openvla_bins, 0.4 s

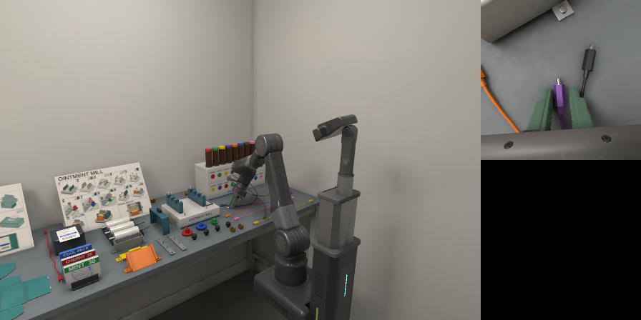R -52 265 1719, -44 89 14, -22 -26 94, 20. Base. Camera 732, -1 -96 -27

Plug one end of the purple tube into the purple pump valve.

128 114 126 128 137 131 1 128 128 128
